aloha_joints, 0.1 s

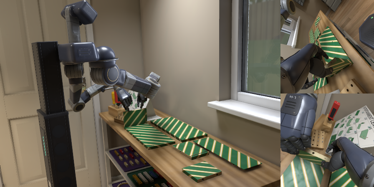R joints -15 70 -62 37 88 -66 -35, 511 196 908, -24 4 -97, 19 98 0, 19, tips 15 23 124, 15 70 125, 6 44 70, -10 41 63, -22 39 56. L joints 69 37 -65 102 76 -97 -87, 415 212 902, 28 -6 -96, 17 99 -1, 20, tips 14 -23 124, 15 -71 126, 7 -44 69, -10 -41 61, -22 -40 57. Torso joints 590. Base. Camera -383 -1216 1330, 53 83 -20, 83 -55 -6
[1.210, 0.653, -1.140, 1.777, 1.320, -1.692, -1.512, 0.20, 0.014, -0.023, 0.124, 0.015, -0.071, 0.126, 0.007, -0.044, 0.069, -0.010, -0.041, 0.061, -0.022, -0.040, 0.057, -0.254, 1.220, -1.075, 0.641, 1.531, -1.149, -0.611, 0.20, 0.015, 0.023, 0.124, 0.015, 0.070, 0.125, 0.006, 0.044, 0.070, -0.010, 0.041, 0.063, -0.022, 0.039, 0.056, 0.590, 0.000, 0.000, 0.000]

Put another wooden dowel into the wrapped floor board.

[1.204, 0.663, -1.130, 1.783, 1.330, -1.699, -1.499, 0.20, 0.015, -0.023, 0.124, 0.015, -0.070, 0.126, 0.007, -0.044, 0.071, -0.010, -0.041, 0.063, -0.022, -0.040, 0.059, -0.256, 1.229, -1.070, 0.640, 1.531, -1.159, -0.605, 0.19, 0.015, 0.024, 0.124, 0.015, 0.070, 0.125, 0.006, 0.043, 0.073, -0.010, 0.040, 0.066, -0.022, 0.039, 0.058, 0.590, 0.000, 0.000, 0.000]
